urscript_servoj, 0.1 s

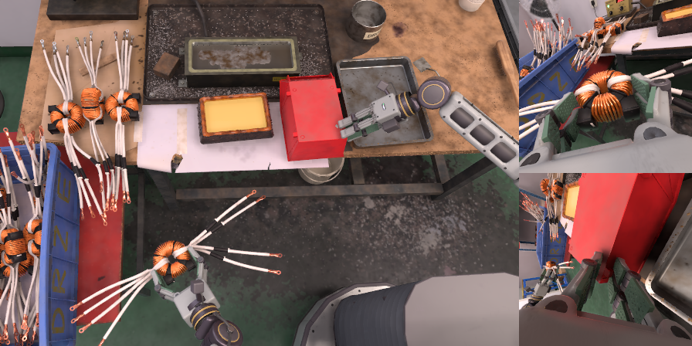R joints 65 6 -63 56 95 -66 31, 666 162 257, -6 73 -68, 5 -67 -74, 22. L joints 55 121 -112 131 -40 -45 136, 330 634 204, 77 47 -43, 51 -86 -1, 88. Torso joints 141. Camera 195 499 1179, 36 -8 -93, -6 -100 6
servoj([1.1357, 0.0964, -1.1022, 0.9707, 1.6647, -1.1481, 0.5446]) # right
rq_move(205) # right
servoj([0.9617, 2.1117, -1.9474, 2.2882, -0.6949, -0.7929, 2.3724]) # left
rq_move(54) # left
set_torso([0.141])

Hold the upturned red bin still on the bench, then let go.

servoj([1.1351, 0.0935, -1.1056, 0.9635, 1.6630, -1.1515, 0.5433]) # right
rq_move(207) # right
servoj([0.9597, 2.1876, -1.8474, 2.3387, -0.7657, -0.6190, 2.3657]) # left
rq_move(105) # left
